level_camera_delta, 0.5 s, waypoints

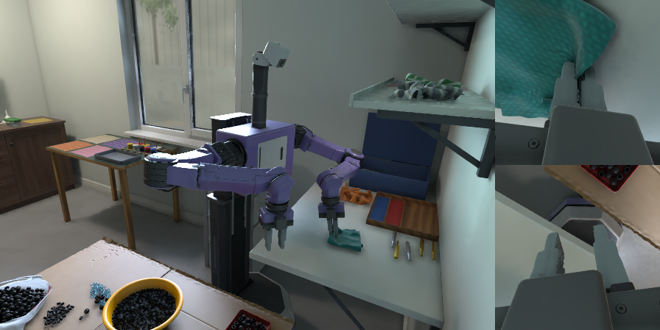R 95 540 801, 1 100 0, -96 0 -27, 33. L 349 633 1019, 15 97 -17, -94 19 28, 8. Base. Camera 651, 1 33 94, 100 -2 0

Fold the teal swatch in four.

R500500500 L508492497499499498499 B500500500
